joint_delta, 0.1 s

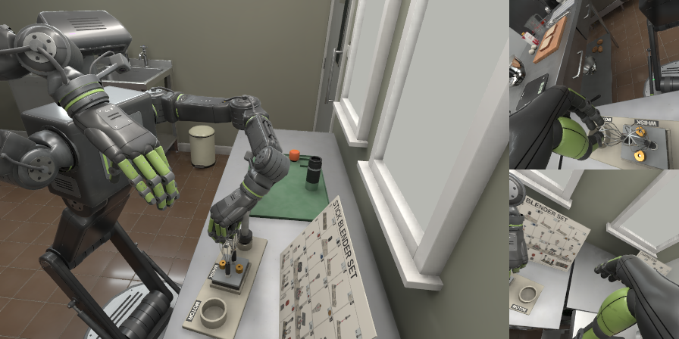R joints 2 137 28 116 120 -62 44, 389 -245 443, 0 0 -100, 100 0 0, 96, tips 15 -12 123, 21 106 124, 4 106 125, -13 107 122, -28 104 102. L joints 94 9 -96 67 133 -80 -84, 442 -54 194, 2 -1 -100, 74 68 0, 7, tips 14 -38 123, 24 -58 126, 6 -60 126, -10 -40 66, -21 -39 59. Torso joints 443. Base. Camera 709 -552 721, -32 80 -51, 92 39 3

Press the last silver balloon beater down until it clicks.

R497501501495502499497500 L478497488493491506488501t502501501i500503499m500503499r500500500l500500500 T499 B500500500
